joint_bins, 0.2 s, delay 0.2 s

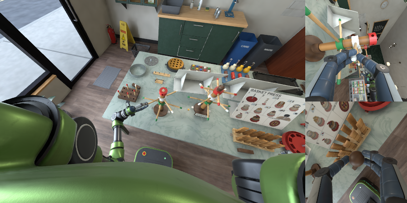R joints 88 25 80 67 -107 70, 269 -757 214, 51 -19 -84, -75 -57 -33, 28, tips 0 -23 145, 12 22 146, -12 22 146. L joints 23 -17 95 126 -95 60, 440 132 236, 61 -79 -4, -18 -19 97, 2, tips 0 9 145, 12 -7 146, -12 -14 147. Torso joints 729. Base. Camera 97 11 898, 49 10 -86, 20 -98 0

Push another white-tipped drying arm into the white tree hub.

128 128 128 128 128 128 26 128 128 128 128 128 128 128 128 128 128 129 126 128 126 126 0 128 128 128 128 128 128 128 128 128 128 128 128 128
